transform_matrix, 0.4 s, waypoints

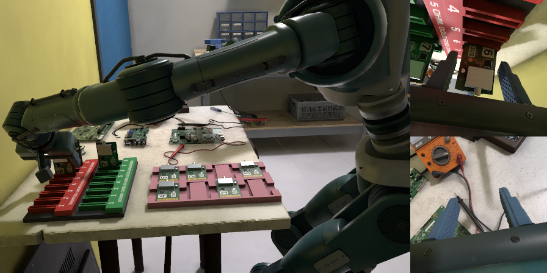R 532 -242 841, 68 -12 -72, -19 -98 -2, 58. L 621 323 777, 34 -61 -71, 87 49 0, 59. Base. Camera -43 876 1116, 42 -84 -33, -90 -44 -2
right matrix: 0.706 -0.192 0.681 0.532 -0.152 -0.981 -0.119 -0.242 0.691 -0.020 -0.722 0.841; gripper: 0.058
left matrix: -0.351 0.871 0.343 0.621 0.622 0.491 -0.610 0.323 -0.700 -0.001 -0.714 0.777; gripper: 0.059
base: 0.000 0.000 0.000

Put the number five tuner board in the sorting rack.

right matrix: 0.707 -0.190 0.681 0.532 -0.151 -0.982 -0.117 -0.242 0.690 -0.021 -0.723 0.841
left matrix: -0.400 0.870 0.289 0.584 0.698 0.493 -0.519 0.337 -0.594 -0.006 -0.805 0.807
